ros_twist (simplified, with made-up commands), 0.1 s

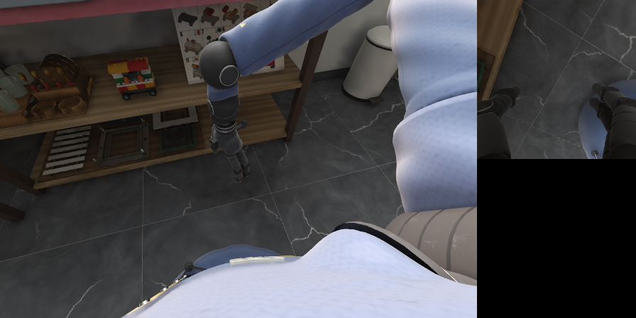R 511 -85 296, 1 1 -100, -91 -42 -1, 130, tips 0 -77 176, 15 75 178, -15 75 178. Base. Head -15 55. Camera 123 -21 880, 55 -15 -82, -26 -97 0

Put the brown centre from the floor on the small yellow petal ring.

twist: {linear: {x: 0.004, y: 0.001, z: -0.054}, angular: {x: 0.00, y: 0.00, z: 0.00}}
gripper: {position: 0.130}
thumb: {thumb_x: 0.000, thumb_y: 0.000, thumb_z: 0.000}
index: {index_x: 0.000, index_y: 0.000, index_z: 0.000}
middle: {middle_x: 0.000, middle_y: 0.000, middle_z: 0.000}
cmd_vel: {linear: {x: 0.000, y: 0.000}, angular: {z: 0.00}}
head: {pan: 0.00, tilt: 0.00}
